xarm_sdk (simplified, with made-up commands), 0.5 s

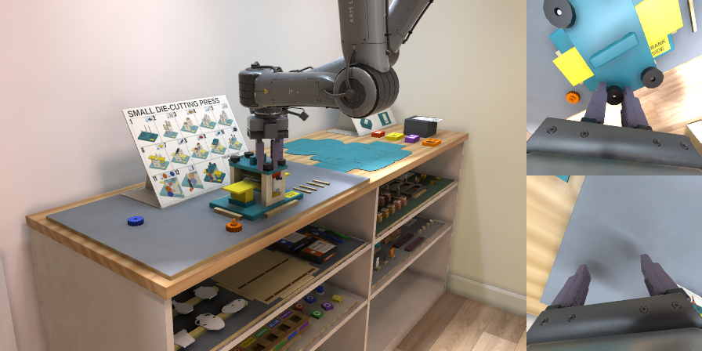R 533 -222 897, -3 3 -100, -66 75 4, 79. L 300 128 977, 0 0 -100, -64 -77 0, 26. Base. Camera -420 1035 1307, 60 -74 -30, -78 -63 0
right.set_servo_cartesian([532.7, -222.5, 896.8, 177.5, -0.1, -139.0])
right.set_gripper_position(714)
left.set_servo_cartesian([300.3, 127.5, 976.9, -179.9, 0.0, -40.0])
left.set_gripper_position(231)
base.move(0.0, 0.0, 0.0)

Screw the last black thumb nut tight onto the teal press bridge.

right.set_servo_cartesian([532.6, -222.5, 896.7, 177.5, -0.1, -139.0])
left.set_servo_cartesian([300.3, 127.5, 977.0, -179.9, 0.0, -50.4])
left.set_gripper_position(321)
base.move(0.1, 0.0, 0.0)
